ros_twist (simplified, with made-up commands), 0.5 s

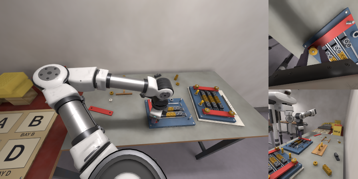R 506 -161 59, 1 0 -100, 84 -54 1, 34. Base. Camera 250 -12 553, 70 -11 -71, -15 -99 0

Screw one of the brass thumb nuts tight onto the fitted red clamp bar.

twist: {linear: {x: 0.001, y: 0.000, z: 0.000}, angular: {x: 0.01, y: 0.00, z: -0.12}}
gripper: {position: 0.019}
cmd_vel: {linear: {x: 0.000, y: 0.000}, angular: {z: 0.000}}
